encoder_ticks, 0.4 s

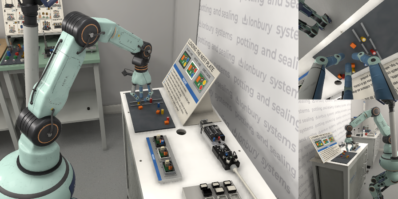R joints -36 19 98 -8 55 16, 386 279 87, -1 -1 -100, 92 40 -1, 22, tips 0 -19 147, 17 9 147, -16 10 147. Torso joints 200. Base. Camera 185 -920 845, 17 83 -53, 98 -20 0
1642,2264,3164,1960,2678,2229,22,0,-19,147,17,9,147,-16,10,147,200,0,0,2048

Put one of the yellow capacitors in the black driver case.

1600,2300,3124,1956,2683,2403,22,0,-19,146,17,9,147,-16,10,147,200,0,0,2048
